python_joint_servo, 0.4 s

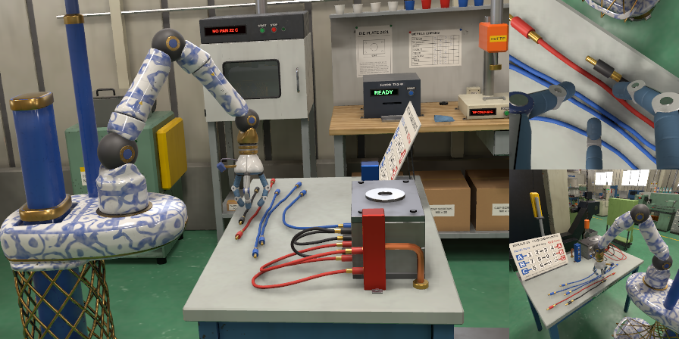R joints -43 30 -19 118 0 40 -58, 413 136 902, -3 -19 -98, 10 98 -19, 48, tips 0 -32 147, 27 16 146, -28 16 146. Torso joints 557. Base. Camera 523 -1819 1525, -4 97 -26, 100 3 -6
arm.servo_j([-0.750, 0.515, -0.332, 2.052, 0.003, 0.705, -1.017])
arm.gripper.move(0.048)
arm.move_thumb(0.000, -0.032, 0.147)
arm.move_index(0.027, 0.016, 0.146)
arm.move_middle(-0.028, 0.016, 0.146)
torso.move(0.557)
base.move(0.000, 0.000, 0.000)

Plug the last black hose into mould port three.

arm.servo_j([-0.761, 0.525, -0.333, 2.056, 0.000, 0.697, -1.001])
arm.move_index(0.028, 0.016, 0.146)
